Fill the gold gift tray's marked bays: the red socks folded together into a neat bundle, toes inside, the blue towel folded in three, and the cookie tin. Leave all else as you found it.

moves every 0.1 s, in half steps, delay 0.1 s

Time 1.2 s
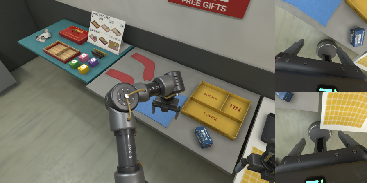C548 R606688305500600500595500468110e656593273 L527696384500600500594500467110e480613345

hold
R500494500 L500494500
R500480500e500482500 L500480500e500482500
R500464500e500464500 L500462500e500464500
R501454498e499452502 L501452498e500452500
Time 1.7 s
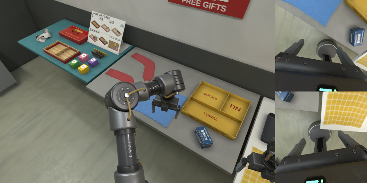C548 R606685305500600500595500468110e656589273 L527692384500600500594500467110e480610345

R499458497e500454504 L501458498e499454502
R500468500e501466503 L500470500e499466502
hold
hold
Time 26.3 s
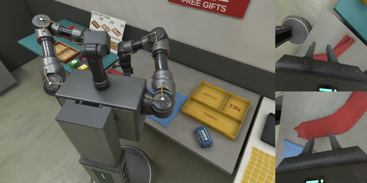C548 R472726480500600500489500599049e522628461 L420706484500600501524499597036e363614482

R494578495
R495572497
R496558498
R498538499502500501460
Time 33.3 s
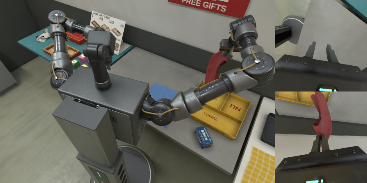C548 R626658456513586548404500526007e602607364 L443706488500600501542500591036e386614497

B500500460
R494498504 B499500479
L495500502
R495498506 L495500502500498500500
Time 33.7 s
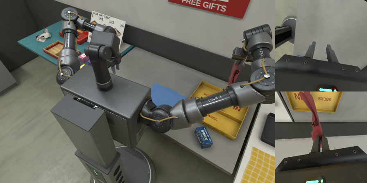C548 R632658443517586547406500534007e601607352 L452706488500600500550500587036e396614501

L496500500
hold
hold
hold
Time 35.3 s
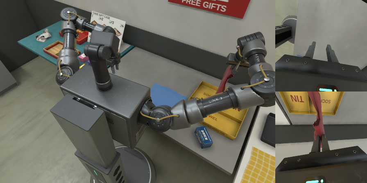C548 R628673447517587547406500534007e605616354 L451706488500600500549500587036e396614501

R441566523
R432566523
R432566523
R434564524
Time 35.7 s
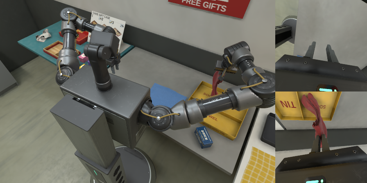C548 R616686451517587547406500534007e607620358 L451706488500600501549500587036e396614501

R431562525500498500500
R429556524e497506545
R426550525
R426544525
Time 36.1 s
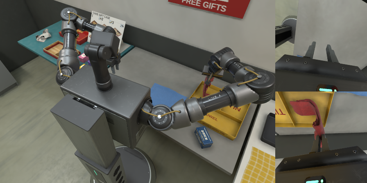C548 R602698456517587547406500533007e606622366 L451706488500600501549500587036e396614501

R429538524
R453522516
R484510506499502502500
R515508496494510508500
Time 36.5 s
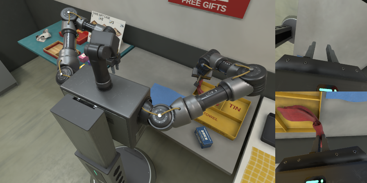C548 R592703460517587547406500534007e605623374 L451706488500600500549500587036e396614501

R536516493486518516500
R548524491482524520500
R548530491483524523500
R548538487483524523500
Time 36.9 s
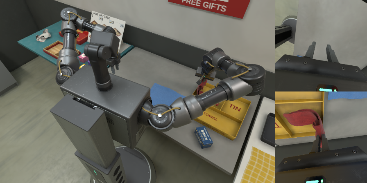C548 R600707458511593536412493547007e605625376 L451706488500600501549500587036e396614501

R550546483483524523500
R552552482483522523500e500526524
R551552484483522523500e498528528
R550552483485522524500e496528531
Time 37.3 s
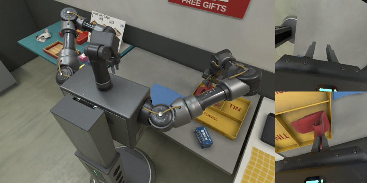C548 R610717455501597523422486561007e605630380 L451706488500600501549500587036e396614501

R546552482485522524500
R547554475485520522500
R546554473486516520500
R546554473489514519500e496558531
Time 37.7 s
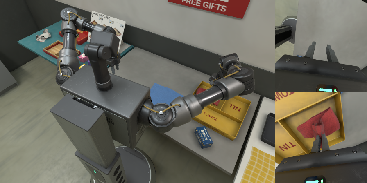C548 R619727451488598514433481572007e604637387 L451706488500600501549500587036e396614501

R546550473489514519500e489560543
R547546471490512517500e481554551
R545534475493510515500
R532518484497506507500
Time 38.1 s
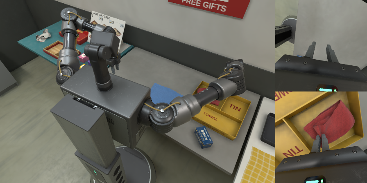C548 R629736445476597509442479579007e601648396 L451706488500600501549500587036e396614501

hold
hold
hold
hold
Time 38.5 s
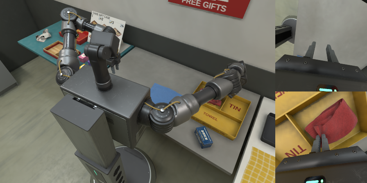C548 R630737445476597509443478579007e600650398 L451706488500600501549500587036e396614501

R500500500500500500519
hold
hold
hold
hold
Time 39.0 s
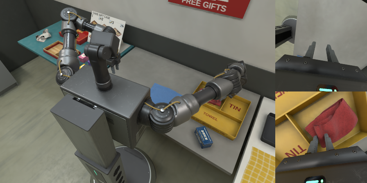C548 R630737445476597509443478579026e600650398 L451706488500600501549500587036e396614501

hold
R504482497
R511450496
R516422494
R519410493
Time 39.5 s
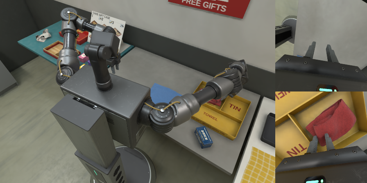C548 R632731444476597509443478579026e600645398 L451706488500600500549500587036e396614501

R514426493
R508460497
R501490498
hold
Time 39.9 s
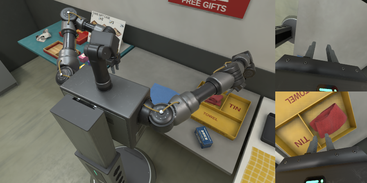C548 R634719443476597509443478579026e599639399 L451706488500600501549500587036e396614501

hold
R462504500496514498500 L517506492
R424506502493526497503e538482418 L531514486
R398502506494534495500e541480402 L544520481500498500500
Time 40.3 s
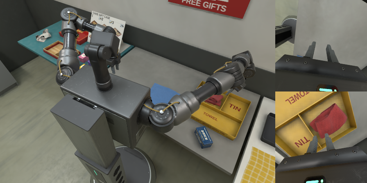C548 R629720443477597508448480583026e602638391 L453706488500600500549500587036e399615502

R394500506494536493500e529490423 L550520479
R384500508494540493500 L551522480
R379502510492540494500 L550522482500498500500
R379504508492540494500 L550522482
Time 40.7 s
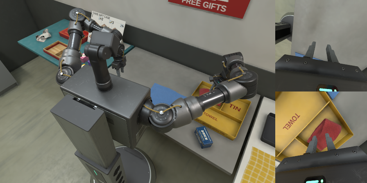C548 R608720444484598509469486594029e607637380 L463711483500600500548500588036e412617503

R382506507492540494503 L551522480
R380506506494540495500e489494528 L551522480
R381506504493540497505e479478545 L551522480501498498500
R380504506491540496500e473472558 L551522480
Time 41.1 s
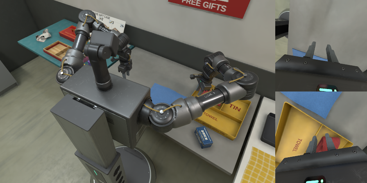C548 R585722446491599508495491599034e605636385 L473715480499600500547500588036e424620502

R380502506491542496500e464480572 L551522480498498499500
R383504505492542494500e459486578 L550522482498498499500
R383506505492540494500e447476586 L551522480
R383504505492540494500e438478590 L551522480501498498500
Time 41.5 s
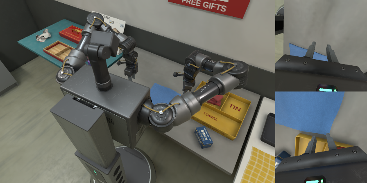C548 R562722447496600504522497597034e597632400 L483719476500600500546500589036e435624500

R381504504492540494503e431484591 L551522480
R409502502495532497500e445494567 L538518485500498500500
R453502502 L519508491
hold
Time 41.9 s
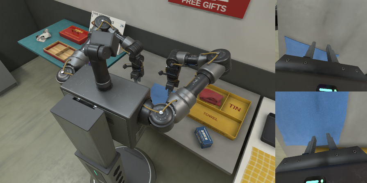C548 R542723447500600500544500590037e586630413 L491723473500600500545500589036e443627498

R501500498
R501500498500500500500
hold
hold
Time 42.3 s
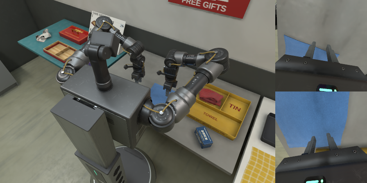C548 R542723447500600500545500589037e586630413 L492723472500600500545500589036e443627498

hold
hold
B499500498
B491500487
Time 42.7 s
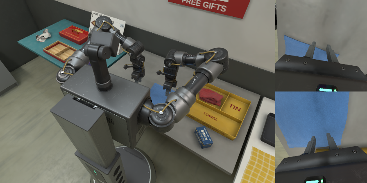C548 R542723447500600500545500589037e586630413 L492723472500600500545500589036e443627497

B477501469
R499496493 L501498494 B466501452
R500494487 B461502446
B464502450
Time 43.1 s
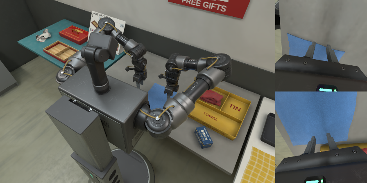C548 R544723430500600500553500585037e584630387 L496724460500600499553500585036e451627487

B475501466
R499504511
R500504513 L499506513
L500504509
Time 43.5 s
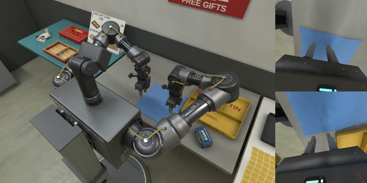C548 R544723414500600501560499580037e581630373 L499723448500600500560500580036e456627482

hold
hold
hold
hold
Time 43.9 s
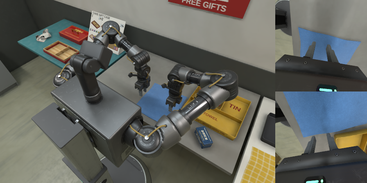C548 R544723415500600500559500580037e581630374 L499723448500600500560500580036e455627482

hold
hold
hold
R501532498 L499530497
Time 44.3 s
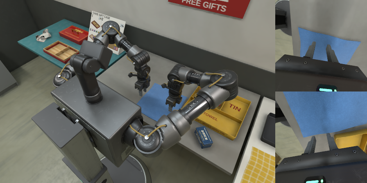C548 R544723415500600500559500580037e581630374 L499723449500600500559500580036e455627482

R501564498 L501564498
R503586499 L503586499
R504582500 L504582500
R501562498 L501562498
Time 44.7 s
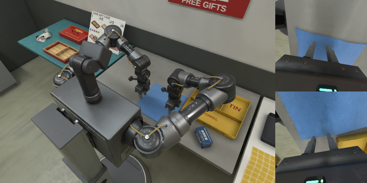C548 R544735415500600500560500580037e582641376 L499735449500600500559500580036e458638482

R498538499500500500463 L498538499501500498464
R501518503 L501518503
R504510506 L506510507
R506504507
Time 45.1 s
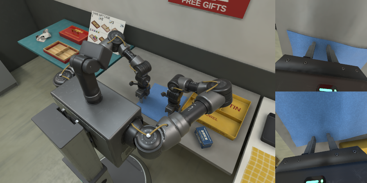C548 R544742415500600500560500580037e582645377 L499742449500600500560500580029e459642483

hold
hold
L499506502
hold
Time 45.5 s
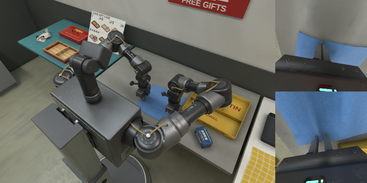C548 R545742416500600500559500580005e582645377 L500742449501600500559500580004e459642483

hold
hold
hold
R504460502e501464494 L501460503
R505416503e496428489 L502414505
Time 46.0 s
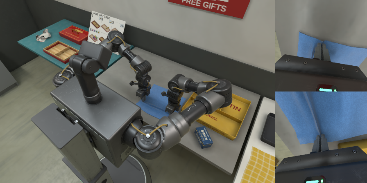C548 R545742416500600500559500580004e582643377 L500742449501600500559500580004e459641483

R505382504 L504380506
R500378500 L501378503
R501376503e483394475 L501380503e475408486
R505380504e478392472 L505382504
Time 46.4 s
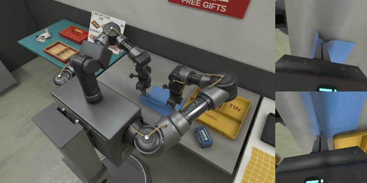C548 R545720417500600500559500580004e581625373 L501720450501600500560499580003e454623482

R508386506e477404469 L504386500
R512396503500498500500e478418466 L503394493
R518406504500490500500e474420466 L507406479500490500500e491432467
R525422503500480500500e477434469 L512422466499480502500e498432457
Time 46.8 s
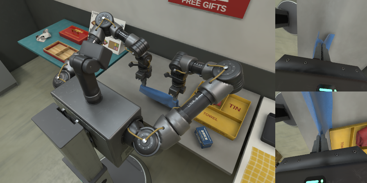C548 R547698418500600501559500581004e576607366 L501698450501600500559500581003e449608477

R534436503498470499500 L513438453499470502500e509442453
R540446503500464500500 L515446445500462500500
R545454503500460500500 L518454438500460500500
R547460504500458500500 L518460433500460500500
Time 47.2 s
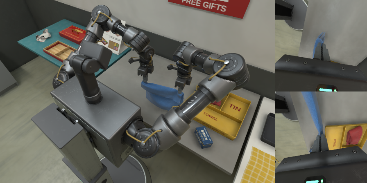C548 R554686418500600500541500591004e574600361 L504686440500600500541500591003e452599469

R547462504500458500500 L517462431500460500500
R543464502500462500500 L514464436500462500500e522474453
R528476502501476498500 L511476457500474500500e512478464
R513490501
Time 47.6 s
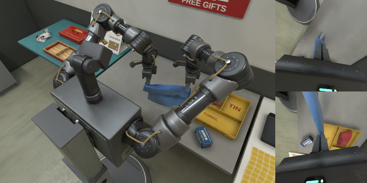C548 R563679419499600500515500599004e572596358 L507679428500600500516500599003e456594460

hold
R499500502498498499500
hold
hold
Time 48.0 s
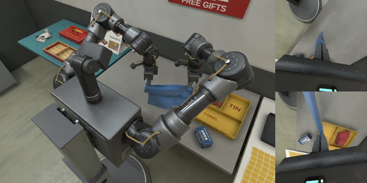C548 R563678419500600500513500599004e572596359 L508678427500600500513500599003e456594460

hold
R500500500
hold
B502500496
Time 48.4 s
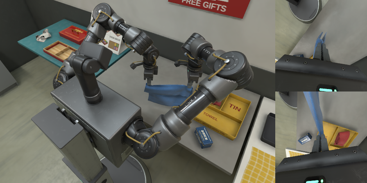C548 R563678419500600500513500599004e572596359 L508678427500600500513500599003e456594460

B508500485
B516500470
R507502499 L504502500 B524499454
B530498439
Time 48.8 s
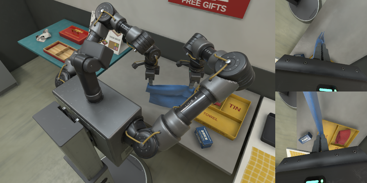C548 R568678416501600500518500598004e576596354 L514678426501600500518499598003e467594463

L505502498 B535498429
B539497424
B540497422
R499498497501502498500 B540497422
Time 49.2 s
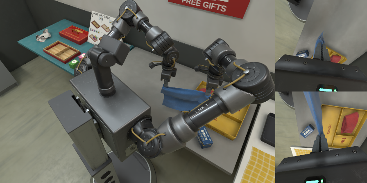C548 R590678400500600500537500593004e584596337 L538678421500600500537500593003e501594466

B538497426
B535497433
B530498442
R497498501500500500500 B523498457
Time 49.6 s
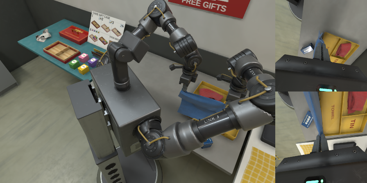C548 R608678380500600500555500583004e589596319 L561678411500600500555500583003e532594463

B515499472
L495498502500500500500 B507499488
R496498505 L494498504
hold
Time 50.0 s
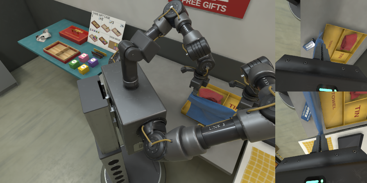C548 R613678372500600500561500579004e590596315 L569678406500600500561500579003e540594461

hold
hold
hold
hold
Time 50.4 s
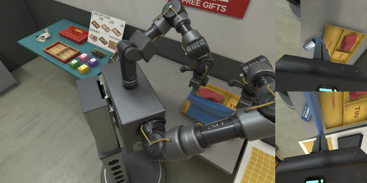C548 R613678373500600500561500579004e590596316 L568678407500600500561500579003e540594461

R498498499
hold
hold
hold
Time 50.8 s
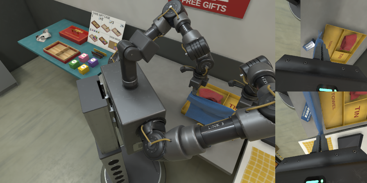C548 R612678373500600500561500579004e590596316 L568678407500600500561500579003e540594461

B500500500
hold
hold
hold
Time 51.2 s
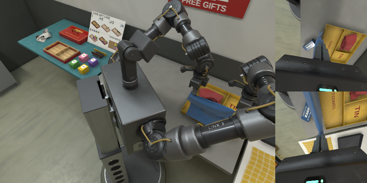C548 R612678373500600500561500579004e590596316 L568678407500600500561500579003e540594461

hold
hold
hold
hold
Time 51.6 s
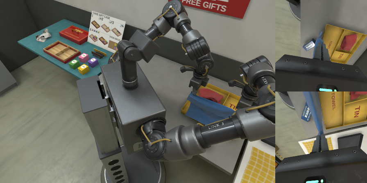C548 R612678373500600500561500579004e590596316 L568678407500600500561500579003e540594461

hold
hold
hold
hold
